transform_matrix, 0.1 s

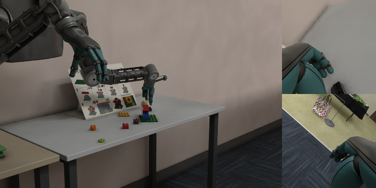R 563 -298 1137, 0 0 -100, 100 0 0, 96, tips 15 -12 123, 21 106 124, 4 106 125, -13 107 122. L 137 798 794, 0 -1 -100, 69 -73 1, 44, tips 15 -17 124, 24 -76 125, 6 -77 125, -10 -40 66. Base. Camera 1265 -1163 1308, -51 84 -20, 86 52 0
right matrix: -0.001 1.000 0.000 0.563 1.000 0.001 0.000 -0.298 0.000 0.000 -1.000 1.137; gripper: 0.096; thumb: 0.015 -0.012 0.123; index: 0.021 0.106 0.124; middle: 0.004 0.106 0.125; ring: -0.013 0.107 0.122
left matrix: 0.728 0.686 0.003 0.137 0.686 -0.728 -0.005 0.798 -0.001 0.006 -1.000 0.794; gripper: 0.044; thumb: 0.015 -0.017 0.124; index: 0.024 -0.076 0.125; middle: 0.006 -0.077 0.125; ring: -0.010 -0.040 0.066
base: 0.000 0.000 0.000

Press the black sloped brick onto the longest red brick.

left matrix: 0.727 0.686 0.000 0.137 0.686 -0.727 0.002 0.795 0.002 -0.001 -1.000 0.775; thumb: 0.015 -0.018 0.124; ring: -0.010 -0.040 0.065
